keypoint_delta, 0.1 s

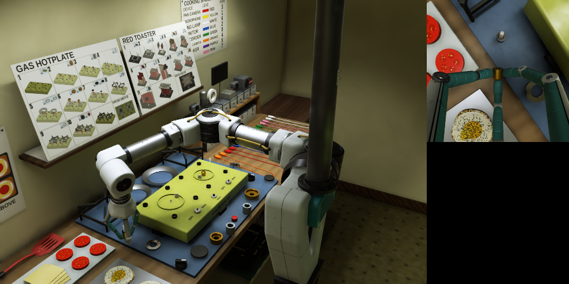R -300 859 1031, -8 96 26, 99 11 -9, 13, tips 0 -15 199, 13 8 199, -8 5 197. Base. Camera 914, 0 44 90, 100 1 0

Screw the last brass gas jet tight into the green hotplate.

R508504497504496511477489529t500508497i493491496m502498499 B500500500
